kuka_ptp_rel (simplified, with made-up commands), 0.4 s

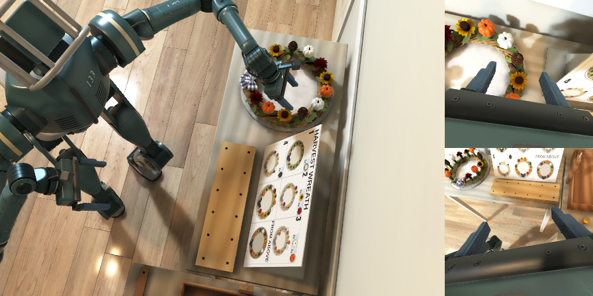R joints 63 51 -23 140 -91 88 25, 357 -120 1126, 47 60 -65, 80 -59 3, 110. L joints 58 79 -53 102 -122 74 53, 511 501 964, 50 28 -82, 50 -87 1, 77. Torso joints 357. Base. Camera 854 -151 2336, -26 25 -93, 73 69 -2

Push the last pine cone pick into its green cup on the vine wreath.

L: PTP_REL {A1 1.52, A2 2.15, A3 1.78, A4 4.29, A5 2.08, A6 3.81, A7 1.00}
L: GRIP(80.3)
